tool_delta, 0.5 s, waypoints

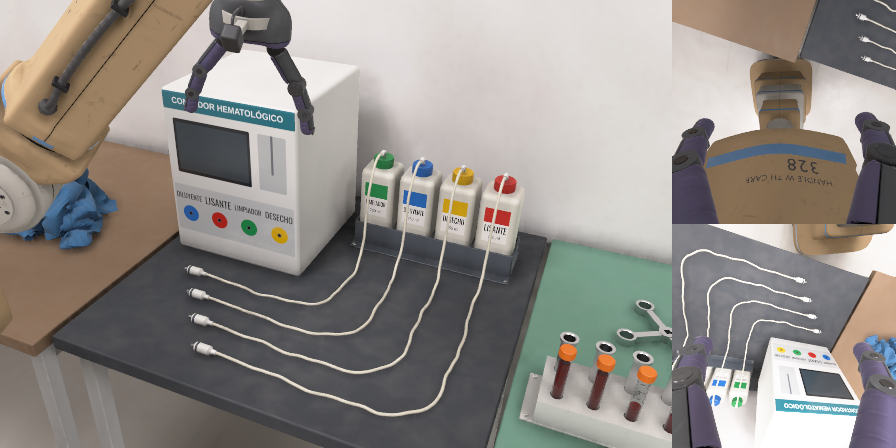R -102 281 741, -9 99 13, -98 -11 17, 126, tips 0 -74 146, 0 74 147. L -521 202 782, 0 100 0, 100 0 -6, 126, tips 0 75 146, 0 -74 147. Camera 695, 1 51 86, 100 -2 0

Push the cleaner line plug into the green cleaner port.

R516455590477489502500i500500500 L500500500500500500500
